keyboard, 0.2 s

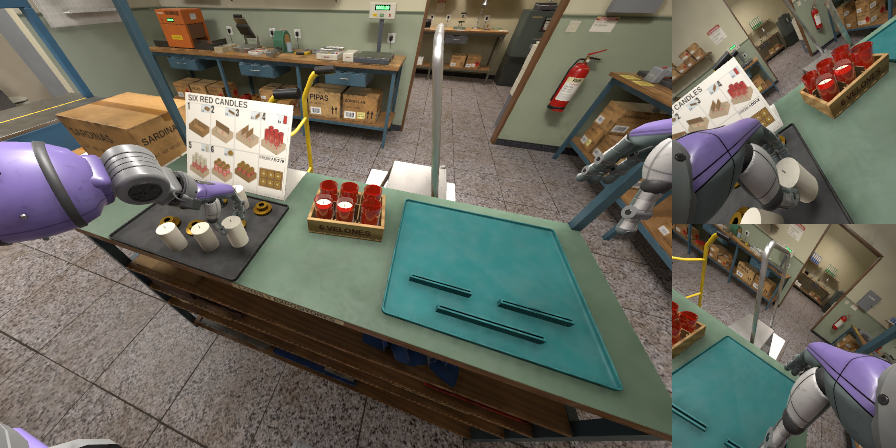R 380 202 248, 0 100 0, 33 0 94, 96, tips 15 -12 123, 21 106 124, 4 106 125, -13 107 122. L -256 391 388, 0 100 0, -32 0 -95, 38, tips 15 -19 124, 24 -73 125, 6 -72 125, -10 -41 58. Base. Camera 509, 0 72 70, 100 0 0

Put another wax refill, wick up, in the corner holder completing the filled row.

L> d40 r16 w9 x15 thumb 0 -1 0 index -1 1 0 middle 0 1 -1
